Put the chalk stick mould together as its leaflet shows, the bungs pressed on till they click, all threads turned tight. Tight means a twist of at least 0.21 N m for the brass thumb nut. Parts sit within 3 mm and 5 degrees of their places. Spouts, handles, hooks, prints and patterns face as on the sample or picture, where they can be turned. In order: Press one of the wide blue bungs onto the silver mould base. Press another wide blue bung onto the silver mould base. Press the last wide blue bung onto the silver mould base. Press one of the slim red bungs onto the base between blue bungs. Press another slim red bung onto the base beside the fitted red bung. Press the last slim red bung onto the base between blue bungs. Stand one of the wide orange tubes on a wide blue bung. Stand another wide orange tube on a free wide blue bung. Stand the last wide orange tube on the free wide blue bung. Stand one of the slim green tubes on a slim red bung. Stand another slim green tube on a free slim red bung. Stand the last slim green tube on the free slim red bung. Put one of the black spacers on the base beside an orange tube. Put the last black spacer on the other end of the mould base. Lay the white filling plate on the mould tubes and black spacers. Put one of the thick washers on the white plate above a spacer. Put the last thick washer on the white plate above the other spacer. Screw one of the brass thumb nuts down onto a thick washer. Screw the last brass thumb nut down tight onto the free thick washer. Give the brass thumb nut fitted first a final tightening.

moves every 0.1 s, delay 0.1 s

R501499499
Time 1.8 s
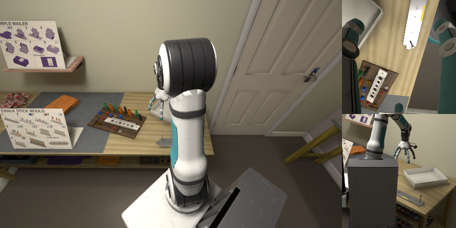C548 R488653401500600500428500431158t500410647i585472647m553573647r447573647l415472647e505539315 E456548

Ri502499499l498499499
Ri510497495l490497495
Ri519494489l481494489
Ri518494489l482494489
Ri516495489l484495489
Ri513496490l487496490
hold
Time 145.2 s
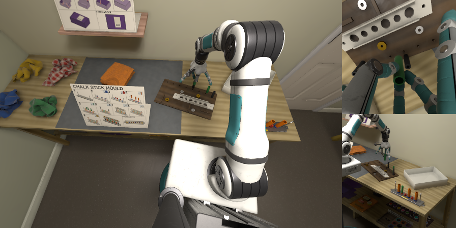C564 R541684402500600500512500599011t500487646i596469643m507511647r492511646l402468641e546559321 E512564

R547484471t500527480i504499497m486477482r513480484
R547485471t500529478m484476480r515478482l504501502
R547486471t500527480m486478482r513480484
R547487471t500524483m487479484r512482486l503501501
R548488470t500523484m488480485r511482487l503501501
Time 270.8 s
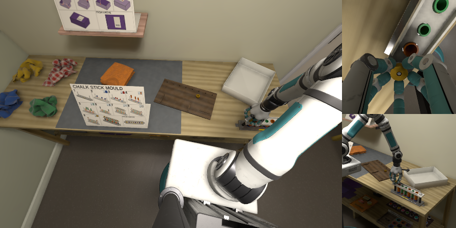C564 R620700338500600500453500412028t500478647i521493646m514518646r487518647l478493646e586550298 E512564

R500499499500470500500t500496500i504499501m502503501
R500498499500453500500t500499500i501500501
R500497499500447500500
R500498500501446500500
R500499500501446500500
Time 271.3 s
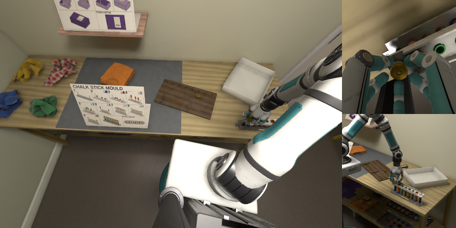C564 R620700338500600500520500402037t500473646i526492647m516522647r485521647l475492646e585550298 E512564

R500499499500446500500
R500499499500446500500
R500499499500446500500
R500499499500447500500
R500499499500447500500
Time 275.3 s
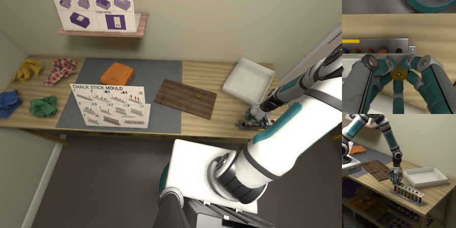C564 R620700338500600500463500593022t500481646i518493646m511515647r488515646l481494646e586550298 E512564

R500499499500553500500
R500499499500552500500
R500499499500552500500
R500499499500552500500
R500499499500552500500i480511487r515483487
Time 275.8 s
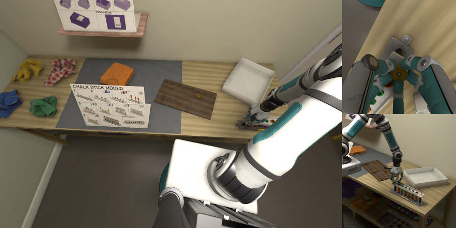C564 R620700338500600500556500583022t500481646i518493646m511515647r488515646l482494646e586550298 E512564

R500499499500552500500
R500499499500552500500
R500499499501552500500
R500499499501552500500t500512494i483510490m487484489r513486490l518503490
R500498499500553500500t500510495i486510492m489486491r512489492l515502492
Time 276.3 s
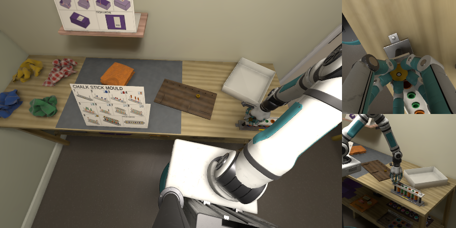C564 R620701338500600500599500512022t500481646i518493646m511515647r488515646l481495646e586550298 E512564

R500499499500553500500
R500499500500552500500m488486490r511488492
R500499500500549500500t500511494i483511490m486485489r511485491l518501491
R500499499500531500500t500513493i481513488m483484487r511483489l520499489
R500499499500512500500t500514492i480512486m480484485r510480487l523498487
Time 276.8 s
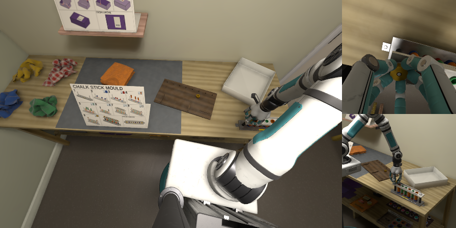C564 R620701338500600500569500427022t500481646i519493647m515513647r491517647l481497646e586550299 E512564

Rm479485485r509480488l523497488
Rm479486486l523496488
R500498500500503500500i480512487r508480488l523495488
R500498500500514500500
R500499500500526500500m478486486
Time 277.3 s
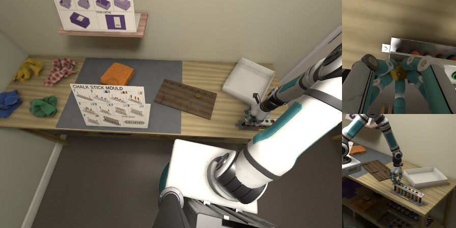C564 R620701338500600500562500421022t500481646i519495647m513514647r490516647l481496646e586550299 E512564

R500499500501532500500
R499498500501533500500
R499498500500533500500i480509487m478487485l524495487
R500499500500534500500
R500499499500534500500i481511487m475489485r506479488l525492487
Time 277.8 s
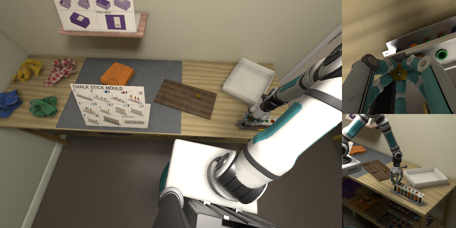C564 R620701338500600500515500401023t500481646i518494646m515512647r492518647l482493646e586550299 E512564

R499498498500534500500t501514492i483512488m474490485r504476487l521503488
R498498498500534500500t501513493i486514489r502474487
R497499498500531500500t501511494i488515491r500472487l520509487
R496498498500520500500t501510495i491515492r499470486l518512488
R495498497500509500500t501510495i492515493m473494487l518511488
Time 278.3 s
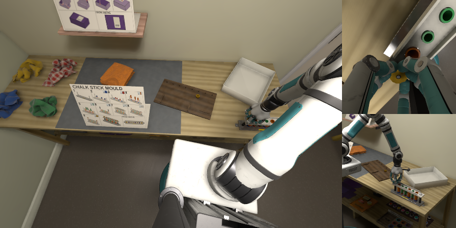C564 R621701339500600500459500409021t500484644i512492644m516508646r497523646l485489645e585551298 E512564

Rt501509495i493516493r497468486l518510489
Rt502509495
Rt501507496i493509495m480493490r500475490l514508492
R495498497t500502499i498504499m494498498r501493498l505503498
R495497497t500499500i501500500m500501500r500501500l500500499
Rm500502500l499500500
Rr497500500
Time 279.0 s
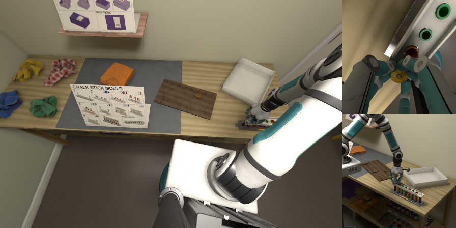C564 R620700339501600501457501410025t500482645i514490646m519508646r498524646l483488646e585550298 E512564

Rt500500499i500502499m498502499r497500500l499500500
Rt500498499i502502499m499503499r497502500l497499500
Rt500494499i507502499m501509499r493503500l492500500
R496492500500498500500t500492501i510502500m501510500r491500501l493502501
R494482502500495500500t500496501i508503500m497508500r493496500l497504500
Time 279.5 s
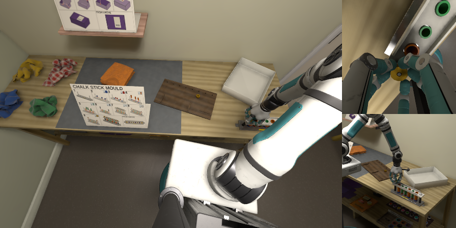C564 R620700338500600500456500410030t500479645i517489645m519512646r494525646l480488646e585550298 E512564

R488481508500486500500t500496501i507502501m498506501r494498500l497502500
R480488514500476500500t500498501i503500501m498504501r496499500l497501500
R475495519500470500500
R473499521500468500500r498500500
R472502521500467501500
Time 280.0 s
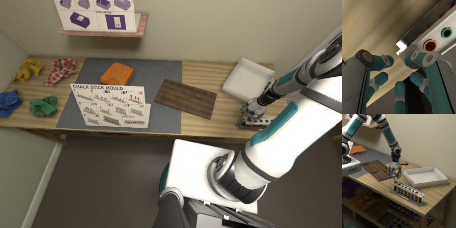C564 R611694346501600500493500400039t500472647i527491646m517522646r485523647l474491646e578547299 E512564

R472503521500467501500
R472504521500467500500
R472505521500467500500
R472506521500467500500
R473507521500467501500
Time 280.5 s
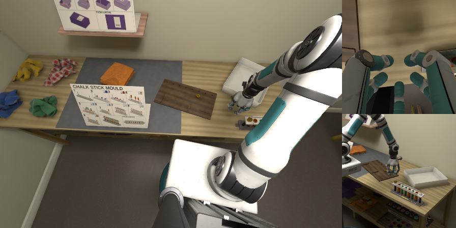C564 R596696357501600500552499415039t500472647i527491646m517522647r484523647l473491646e571549306 E512564

R473508520501467501500
R473508521501467500500
R472508521500467500500
R472508521500466500500
R473508521500466501500
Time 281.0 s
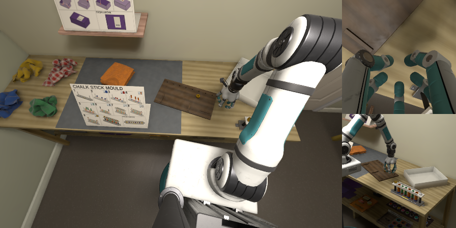C564 R581701369501600499592499461039t500472647i527491646m517522647r484523647l473491646e565554315 E512564

R473509521501467501500
R473509521501467501500
R472510521500467500500
R472510521500467500500
R473511521501467500500
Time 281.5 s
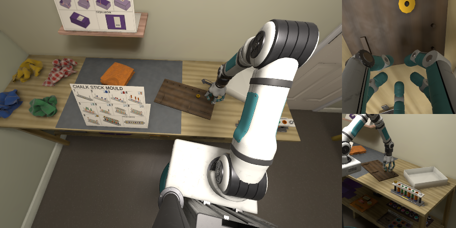C564 R566706381501600499598499522039t500472647i527491646m517522647r484523647l473491646e557562323 E512564

R474511520501467501500
R474511520500468501500
R476510518500471500500
R480510515500476500500
R486508511501482501500
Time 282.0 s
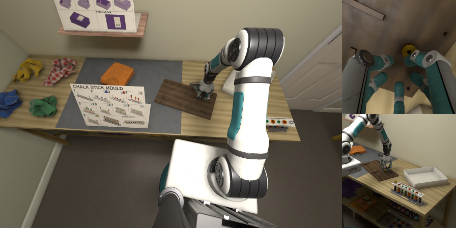C564 R552713392501600500570500572039t500472647i527491646m517522647r484523647l473491646e550570329 E512564

R490507507501487501500
R495504503500493500500
R498501500500497500500
R500499500
hold
